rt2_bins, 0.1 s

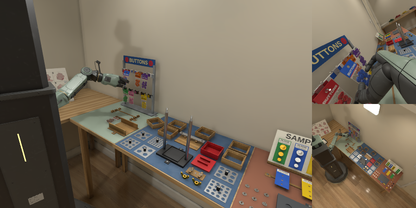R 256 -635 242, 22 -91 -36, -97 -23 0, 24, tips 23 27 129, 22 86 130, 8 54 76, -13 51 67. Base. Camera -827 -32 552, 72 -60 -36, -63 -78 4

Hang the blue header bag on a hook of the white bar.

0 129 123 128 125 127 128 235 128 128 128 128 128 128 128 128 128 128 128 128 128 128 128
